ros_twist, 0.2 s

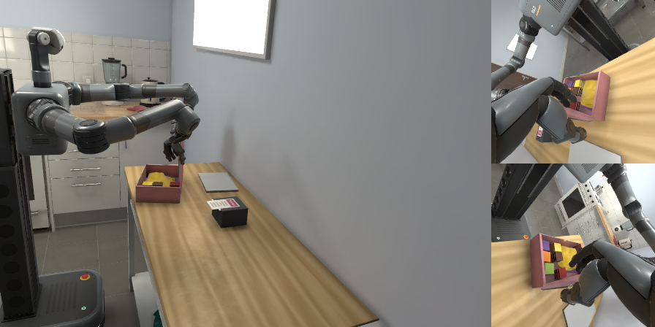R 539 -233 1010, 26 15 -95, -50 87 0, 48, tips 17 14 123, 26 79 125, 6 79 125, -16 80 121. L 634 118 1008, 16 -27 -95, 83 56 -2, 55, tips 17 -11 124, 27 -83 125, 6 -83 125, -13 -40 66. Base. Camera 254 -1597 1478, 38 87 -32, 92 -37 9

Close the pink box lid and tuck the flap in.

right_twist: {linear: {x: 0.000, y: 0.000, z: 0.000}, angular: {x: 0.00, y: 0.00, z: 0.00}}
right_gripper: {position: 0.049}
right_thumb: {thumb_x: 0.000, thumb_y: 0.000, thumb_z: 0.000}
right_index: {index_x: 0.000, index_y: 0.000, index_z: 0.000}
right_middle: {middle_x: 0.000, middle_y: 0.000, middle_z: 0.000}
right_ring: {ring_x: 0.000, ring_y: 0.000, ring_z: 0.000}
left_twist: {linear: {x: 0.034, y: -0.010, z: -0.004}, angular: {x: 0.02, y: -0.06, z: -0.18}}
left_gripper: {position: 0.056}
left_thumb: {thumb_x: 0.000, thumb_y: 0.000, thumb_z: 0.000}
left_index: {index_x: 0.000, index_y: 0.000, index_z: 0.000}
left_middle: {middle_x: 0.000, middle_y: 0.000, middle_z: 0.000}
left_ring: {ring_x: 0.000, ring_y: 0.000, ring_z: 0.000}
cmd_vel: {linear: {x: 0.000, y: 0.000}, angular: {z: 0.00}}
